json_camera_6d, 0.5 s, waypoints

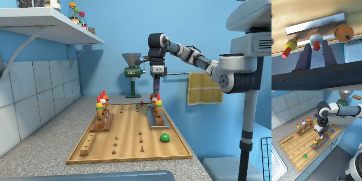R 94 6 785, 1 98 21, -2 -21 98, 25. Base. Camera 299, -3 -98 -19
{"arm": {"position": [0.094, 0.006, 0.785], "rotation": [-1.000, 0.016, -0.021, -0.024, -0.207, 0.978], "gripper": 0.025}, "base": [0.000, 0.000, 0.000]}

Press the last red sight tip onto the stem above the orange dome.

{"arm": {"position": [0.080, -0.032, 0.801], "rotation": [-1.000, 0.017, -0.020, -0.024, -0.205, 0.978], "gripper": 0.025}, "base": [0.000, 0.000, 0.000]}
